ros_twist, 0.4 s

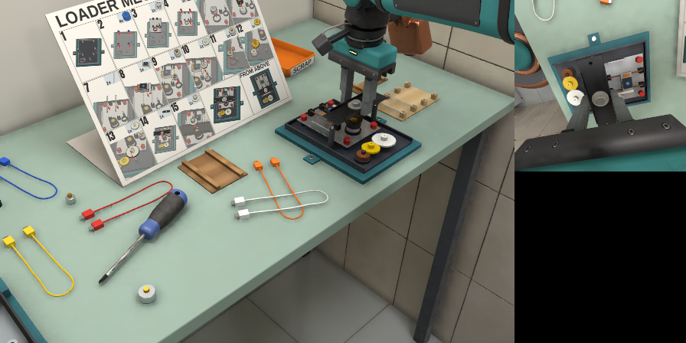R 496 271 935, 1 0 -100, 63 78 0, 37. Base. Camera -414 302 1460, 79 13 -61, 16 -99 0

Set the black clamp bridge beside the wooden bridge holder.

twist: {linear: {x: 0.197, y: -0.027, z: 0.034}, angular: {x: 0.00, y: 0.00, z: 0.00}}
gripper: {position: 0.000}
cmd_vel: {linear: {x: 0.000, y: 0.000}, angular: {z: 0.000}}
